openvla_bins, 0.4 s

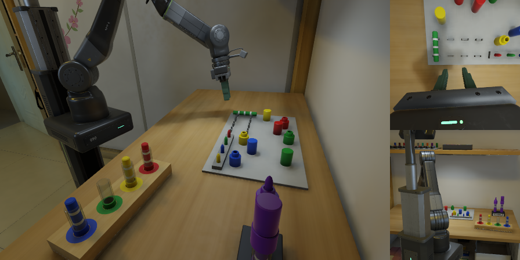R 128 -135 844, 21 93 30, -24 35 -91, 34. Base. Camera 370, -5 -90 -44

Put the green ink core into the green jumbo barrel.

155 135 170 136 154 107 79 128 128 128
